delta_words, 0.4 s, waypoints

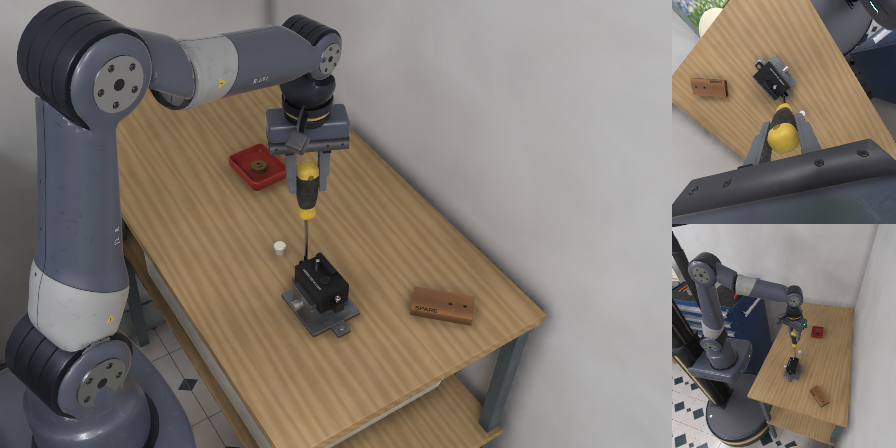R -15 764 863, 1 100 -2, -99 0 -17, 33. Base. Camera 997, 2 70 71, 100 -4 0

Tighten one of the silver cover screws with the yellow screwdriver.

R right 1 down 3 cw 55 close 9 B500500500
